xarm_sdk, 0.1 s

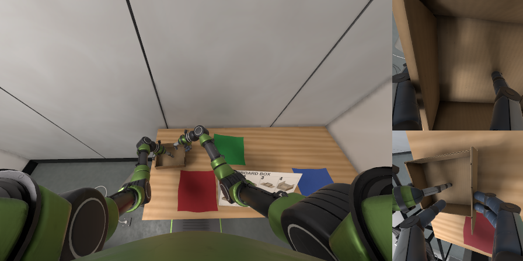R 519 103 139, -2 32 -95, 7 -94 -32, 52, tips 0 -31 145, 12 39 147, -12 39 146. L 508 255 15, 0 -2 -100, 7 -100 2, 126, tips 0 75 146, 12 -74 147, -12 -74 147. Base. Camera 102 -1 979, 56 0 -83, -1 -100 0
right.set_servo_cartesian([519.4, 103.2, 139.2, -161.3, -0.3, 4.4])
right.set_gripper_position(351)
right.move_thumb(0.0, -30.7, 145.3)
right.move_index(11.5, 38.5, 147.0)
right.move_middle(-11.5, 38.6, 146.2)
left.set_servo_cartesian([508.3, 255.4, 14.6, 179.1, 0.2, 4.1])
left.set_gripper_position(850)
left.move_thumb(0.0, 75.0, 145.5)
left.move_index(11.5, -74.1, 146.5)
left.move_middle(-11.5, -73.8, 146.6)
base.move(0.0, 0.0, 0.0)

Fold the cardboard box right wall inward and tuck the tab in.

right.set_servo_cartesian([523.1, 69.1, 139.6, -161.3, -0.3, 4.5])
right.set_gripper_position(301)
right.move_thumb(0.0, -28.5, 144.3)
right.move_index(11.5, 33.7, 146.1)
right.move_middle(-11.5, 33.6, 146.2)
left.set_servo_cartesian([506.2, 256.4, 5.0, 179.2, 0.4, 4.0])
left.set_gripper_position(788)
left.move_thumb(0.0, 62.2, 150.2)
left.move_index(11.5, -68.5, 148.4)
left.move_middle(-11.5, -68.9, 148.8)
base.move(-0.1, 0.0, 0.0)
